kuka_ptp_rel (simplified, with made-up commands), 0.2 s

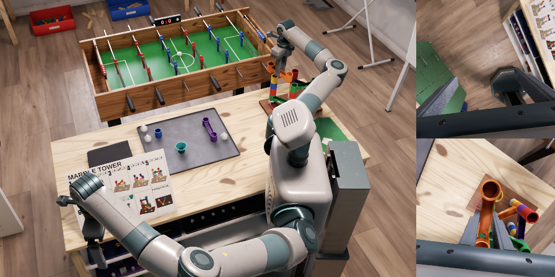R joints 91 131 -82 80 -92 99 -6, -1 -865 263, 1 1 -100, -71 -70 -1, 24. L joints 131 36 -114 81 121 -97 40, 628 272 501, 0 0 -100, 0 -100 0, 128. Torso joints 737. Base. Camera 295 916 1610, 3 -70 -72, -100 -3 -2

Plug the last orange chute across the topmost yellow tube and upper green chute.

R: PTP_REL {A1 0.67, A2 0.91, A3 -1.34, A4 -0.69, A5 -0.21, A6 -1.04, A7 -4.44}
R: GRIP(0.1)
L: PTP_REL {A1 -0.04, A2 -0.08, A3 0.00, A4 -0.16, A5 0.01, A6 -0.04, A7 -0.08}
